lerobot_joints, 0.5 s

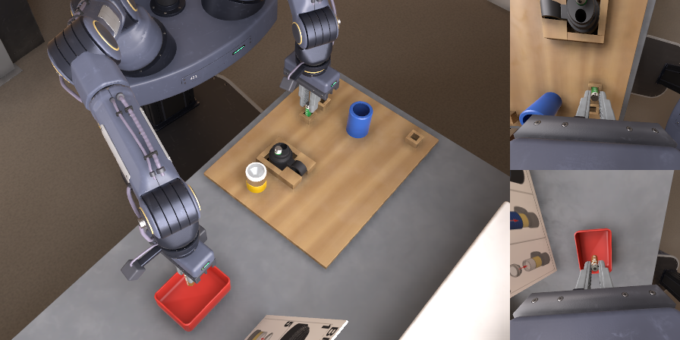R joints 18 51 9 43 -27 83 -109, 617 -408 864, 0 0 -100, -99 -15 0, 13. L joints -47 46 -32 97 5 50 117, 451 38 813, 0 0 -100, -99 -15 0, 15. Torso joints 405. Base. Camera 1027 -575 1844, -42 34 -84, 64 77 -2
{"right_j1.pos": 18.0, "right_j2.pos": 51.0, "right_j3.pos": 8.8, "right_j4.pos": 42.6, "right_j5.pos": -26.8, "right_j6.pos": 82.6, "right_j7.pos": -109.0, "right_grip.pos": 12, "left_j1.pos": -47.4, "left_j2.pos": 45.7, "left_j3.pos": -31.9, "left_j4.pos": 97.4, "left_j5.pos": 4.7, "left_j6.pos": 49.7, "left_j7.pos": 117.5, "left_grip.pos": 14, "t1.pos": 405.2, "forward.pos": 0.0, "left.pos": 0.0, "turn_left.pos": 0.0}

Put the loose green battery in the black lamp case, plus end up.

{"right_j1.pos": 18.0, "right_j2.pos": 50.9, "right_j3.pos": 8.8, "right_j4.pos": 42.7, "right_j5.pos": -26.8, "right_j6.pos": 82.6, "right_j7.pos": -109.0, "right_grip.pos": 7, "left_j1.pos": -49.3, "left_j2.pos": 43.0, "left_j3.pos": -33.0, "left_j4.pos": 95.8, "left_j5.pos": 3.8, "left_j6.pos": 54.3, "left_j7.pos": 118.3, "left_grip.pos": 7, "t1.pos": 405.2, "forward.pos": 0.1, "left.pos": 0.0, "turn_left.pos": 0.0}
